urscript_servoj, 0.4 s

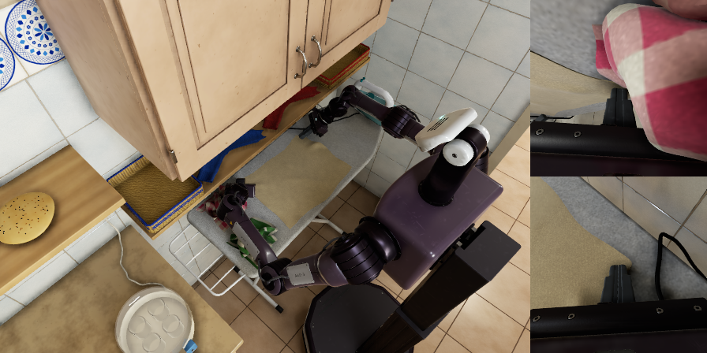R joints 65 17 -36 8 -64 -2 0, 702 -209 897, 35 58 -74, 85 -52 0, 0. L joints 28 22 -15 70 -54 -31 27, 651 160 896, 50 -45 -74, 67 74 0, 0. Torso joints 813. Base. Camera -73 606 2140, 46 -36 -81, -63 -78 -2
servoj([1.1351, 0.3017, -0.6345, 0.1473, -1.1249, -0.0426, 0.0001]) # right
rq_move(255) # right
servoj([0.4895, 0.3847, -0.2680, 1.2257, -0.9502, -0.5424, 0.4766]) # left
rq_move(255) # left
set_torso([0.813])
set_base([0.000, 0.000, 0.0000])

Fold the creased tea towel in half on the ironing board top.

servoj([1.1573, 0.2996, -0.7427, 0.1348, -1.1155, 0.0372, 0.0512]) # right
rq_move(245) # right
servoj([0.4929, 0.3899, -0.2645, 1.2248, -0.9578, -0.5455, 0.4803]) # left
rq_move(247) # left
set_base([0.000, 0.000, -0.0001])
